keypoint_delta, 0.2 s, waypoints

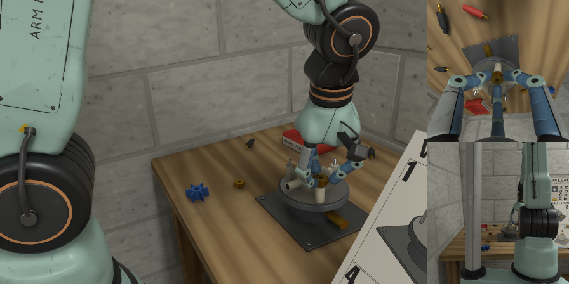R 157 306 488, 1 98 19, -93 -6 36, 25, tips 0 -22 146, 17 9 145, -18 9 147. Base. Camera 421, -4 42 91, 100 9 0

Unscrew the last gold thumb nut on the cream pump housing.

R501496499489504480507496520t500500500i501501499m497502499 B500500500
